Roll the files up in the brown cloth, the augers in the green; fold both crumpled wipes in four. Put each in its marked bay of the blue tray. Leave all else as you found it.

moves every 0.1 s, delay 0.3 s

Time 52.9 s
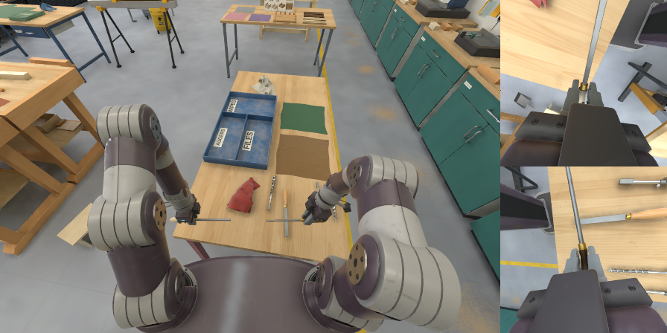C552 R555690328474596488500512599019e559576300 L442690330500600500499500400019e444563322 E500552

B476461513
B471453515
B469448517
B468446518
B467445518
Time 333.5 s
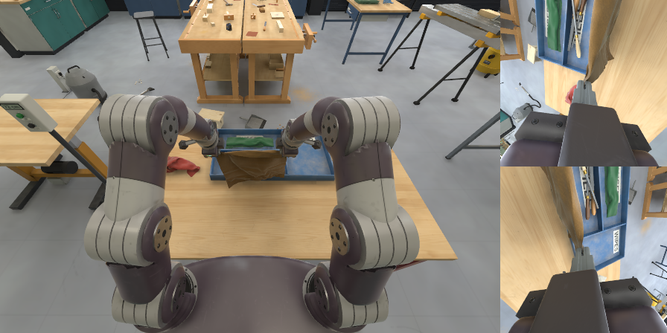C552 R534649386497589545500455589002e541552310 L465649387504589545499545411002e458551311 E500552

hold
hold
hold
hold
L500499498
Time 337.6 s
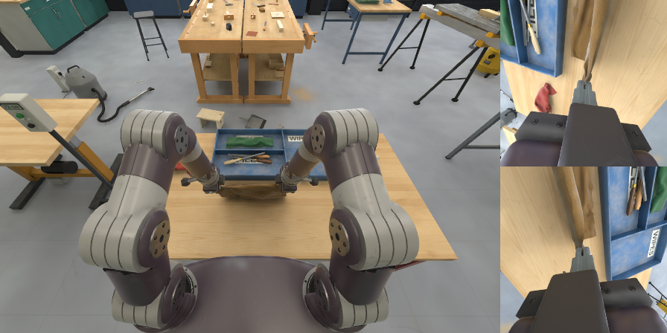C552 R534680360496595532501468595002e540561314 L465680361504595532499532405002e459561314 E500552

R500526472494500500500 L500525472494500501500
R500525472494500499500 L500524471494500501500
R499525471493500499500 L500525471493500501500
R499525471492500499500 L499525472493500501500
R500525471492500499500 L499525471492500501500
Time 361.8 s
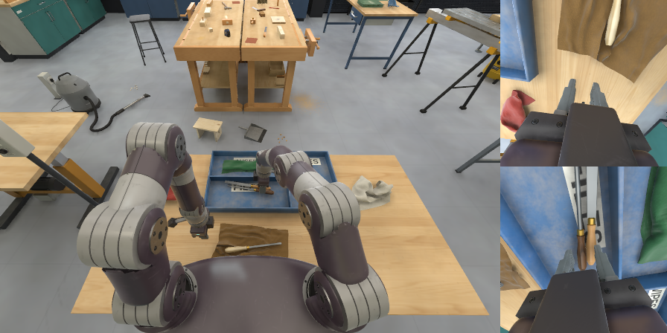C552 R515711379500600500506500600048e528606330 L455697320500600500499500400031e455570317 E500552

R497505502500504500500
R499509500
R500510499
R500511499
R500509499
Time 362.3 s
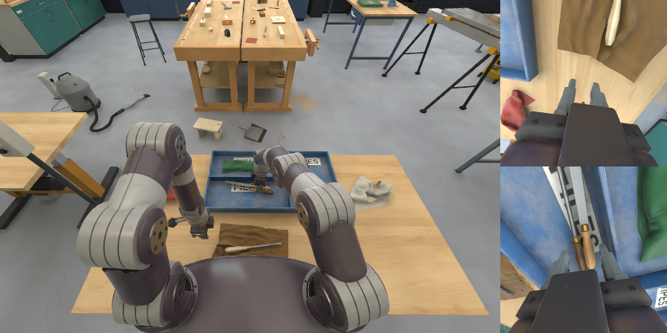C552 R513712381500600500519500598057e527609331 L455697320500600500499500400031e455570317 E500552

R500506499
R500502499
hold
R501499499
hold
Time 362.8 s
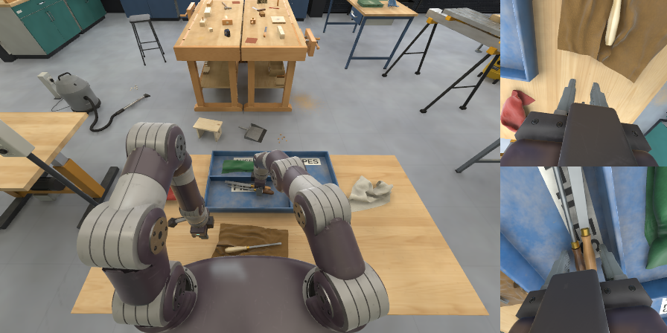C552 R513717381500600500518500598057e527614331 L455697320500600500499500400031e455570317 E500552

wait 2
R500499499500500500493
hold
R500499499501500500493
hold
R501499499500500500493
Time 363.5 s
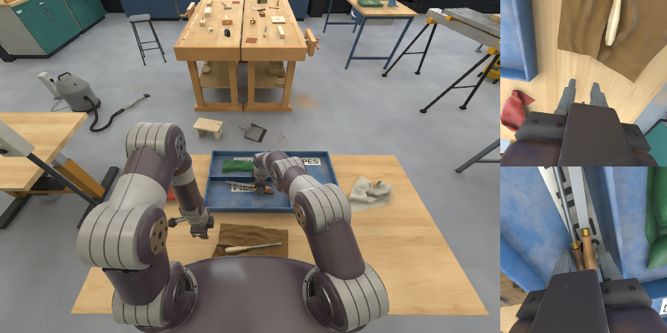C552 R513717381500600500518500598050e527614331 L455697320500600500499500400031e455570317 E500552

hold
R501500499500500500493
hold
hold
hold
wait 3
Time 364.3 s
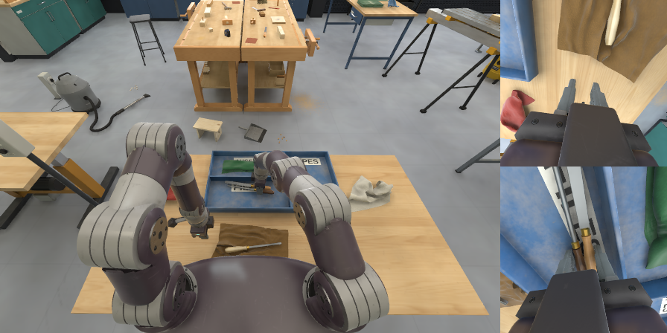C552 R513717381500600500518499598040e527614331 L455697320500600500499500400031e455570317 E500552

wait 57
R500497498
R500494498
R500490499
R500488498
R500486497
R501485495
R503483490500499500500
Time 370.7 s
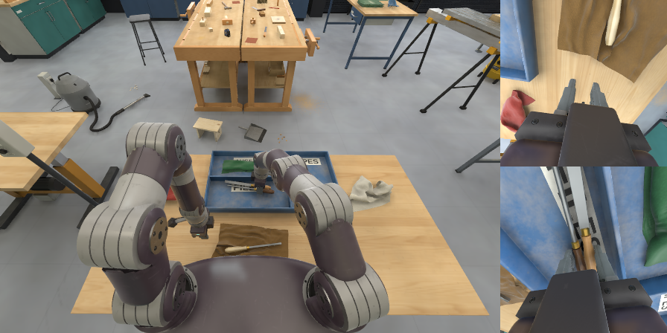C552 R513715381500600500518499598040e527612331 L455697320500600500499500400031e455570316 E500552

R504480485500498500500
R504478482499497500500
R504479482499497500500
R504483486
R503488490500499500500
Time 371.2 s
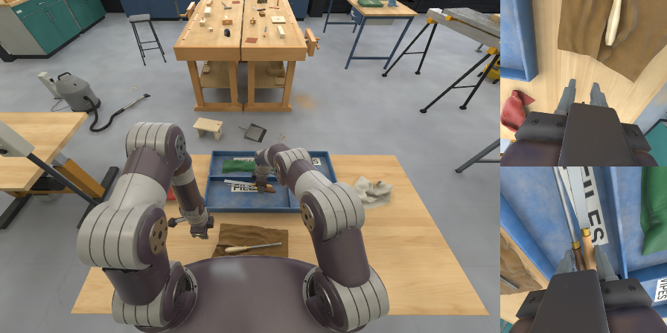C552 R514707377500600501517499599040e527602328 L455697320500600500499500400031e455570316 E500552

R502493494
hold
hold
hold
hold
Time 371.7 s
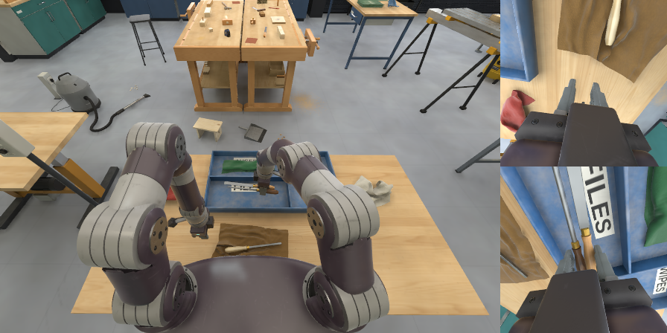C552 R516700371500600501514499599040e528592324 L455697320500600500499500400031e455570317 E500552

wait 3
B499500500
B497500500
B496500500
B494500500
B493500500
B492500500
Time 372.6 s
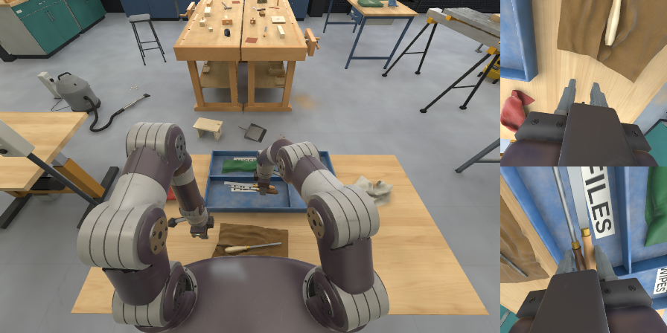C552 R516700370500600500514500599040e528592324 L455697320500600500499500400031e455570316 E500552

B491500500
B490500500
B490499500
B490499500
B490500500
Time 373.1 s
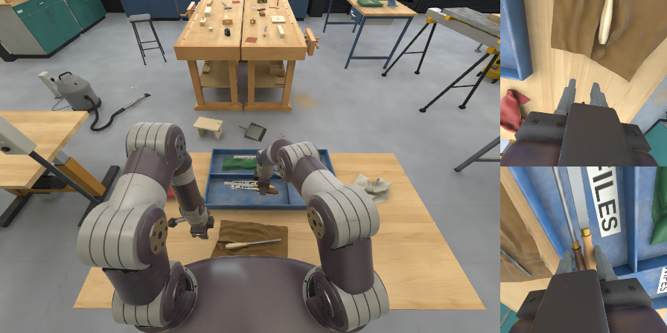C552 R516700370500600500514499599040e528592324 L455697320500600500499500400031e455570316 E500552

B490500500
B491500500
B492500500
B493500500
B495500500
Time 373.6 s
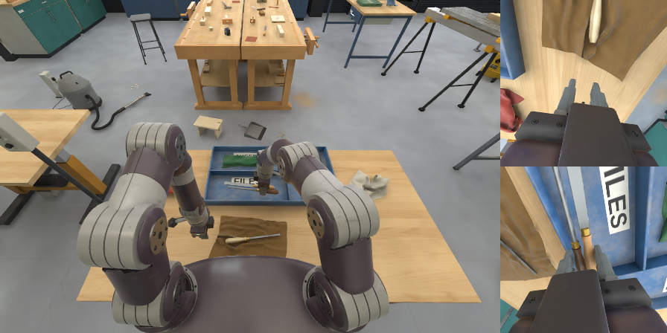C552 R516700371500600501514499599040e528592324 L455697320500600500499500400031e455570317 E500552

B497500500
B498500500
hold
B499500500
B497500500
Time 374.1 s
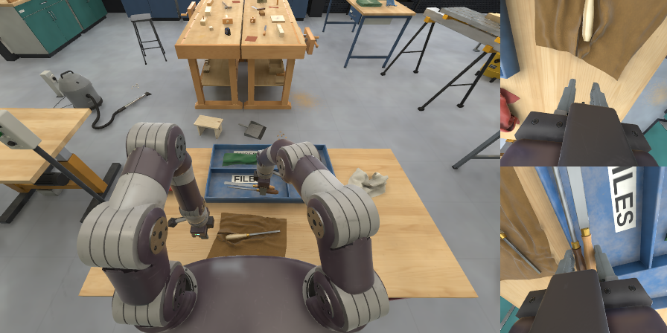C552 R516700371500600501514499599040e528592325 L455697320500600500499500400031e455570317 E500552

B495500500
B494500500
B493499500
B491499500
B490500500
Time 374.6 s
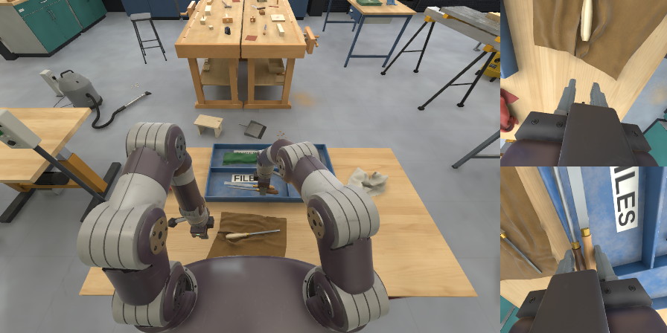C552 R516700370500600500514500599040e528592323 L455697320500600500499500400031e455570316 E500552

B490500500
B490500500
B490500500
B490500500
B491500500
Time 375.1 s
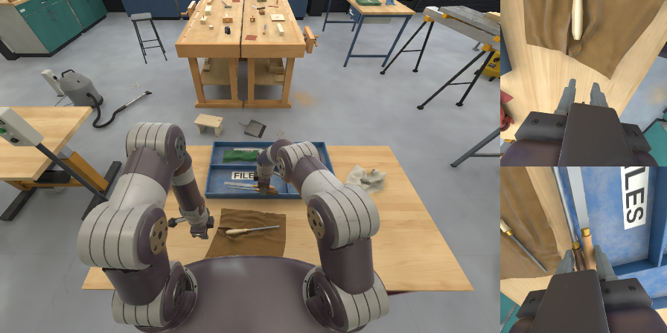C552 R516700371500600501514499599040e528592324 L455697320500600500499500400031e455570317 E500552

B492500500
B493500500
B493499500
B495499500
B497500500
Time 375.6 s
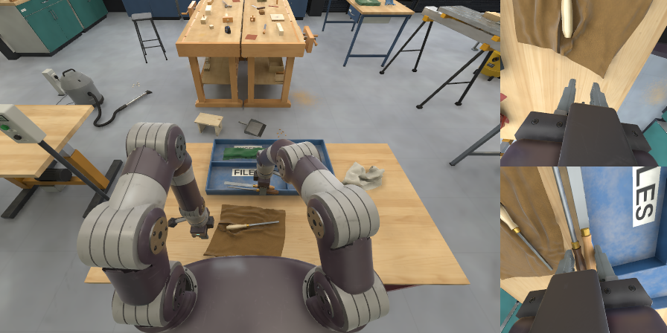C552 R516700371500600501514499599040e528592324 L455697320500600500499500400031e455570317 E500552

hold
B499500500
B498500500
B496500500
B495500500
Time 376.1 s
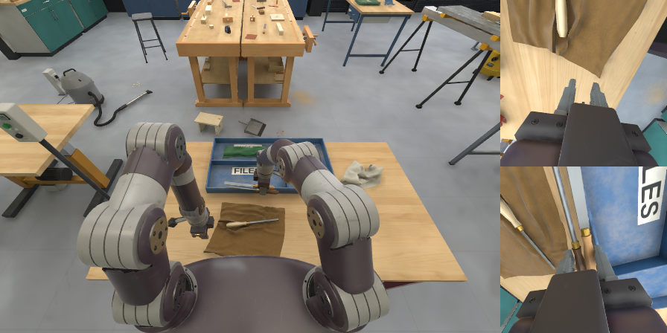C552 R516700371500600501514499599040e528592325 L455697320500600500499500400031e455570317 E500552

R500498498 B494500500
B493500500
B491500500
B490500500
B490500500
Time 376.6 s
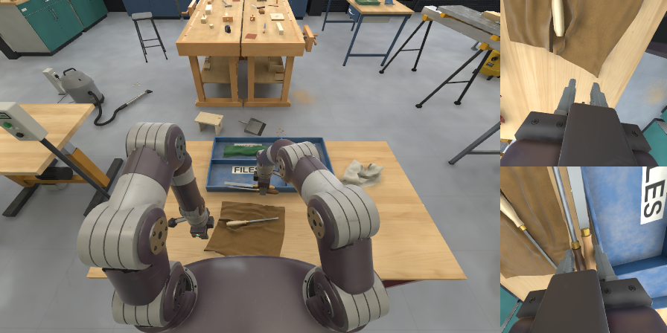C552 R516700370500600501514499599040e528592324 L455697320500600500499500400031e455570316 E500552

B490499500
B490499500
B490500500
B491500500
B492500500
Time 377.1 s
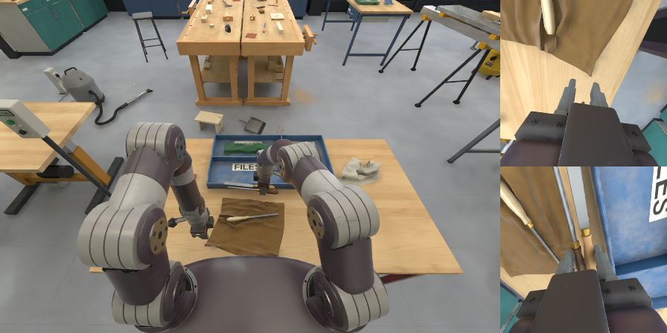C552 R516700371500600501514499599040e529592324 L455697320500600500499500400031e455570316 E500552

B493500500
B494500500
B495500500
hold
hold
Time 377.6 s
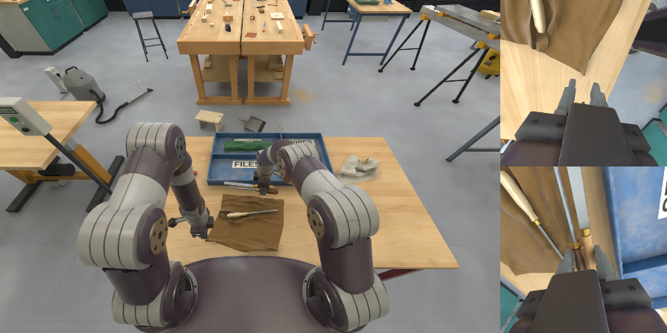C552 R516700371500600501514499599040e528592324 L455697320500600500499500400031e455570317 E500552

B499500500
B497500500
B494500500
B492500500
B491499500
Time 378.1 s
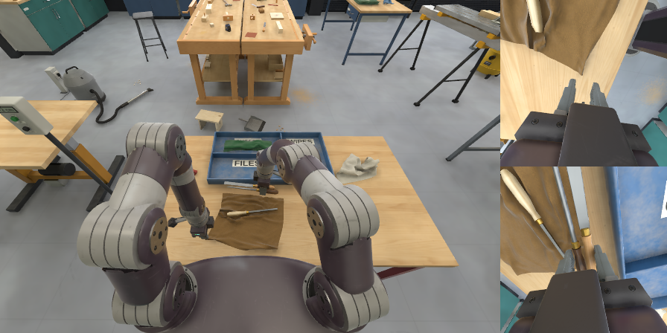C552 R516700371500600500514500599040e528592324 L455697320500600500499500400031e455570317 E500552

B491499500
B491500500
B492500500
B493500500
B495500500
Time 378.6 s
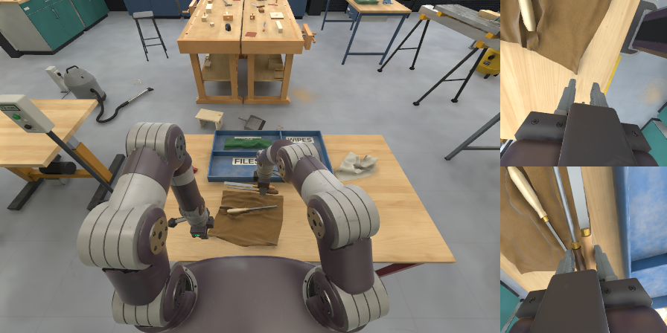C552 R516700371500600501514499599040e529592324 L455697320500600500499500400031e455570317 E500552

hold
hold
hold
hold
hold
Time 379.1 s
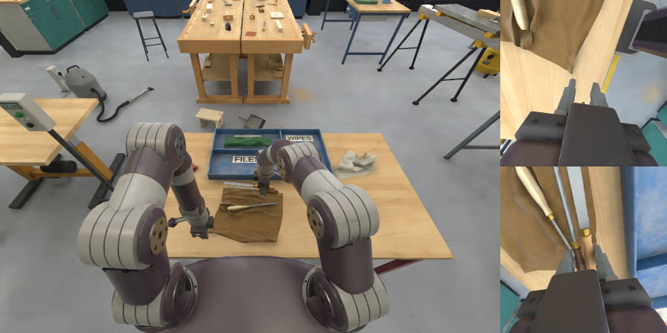C552 R516700371500600501514499599040e528592325 L455697320500600500499500400031e455570317 E500552

hold
hold
hold
hold
hold
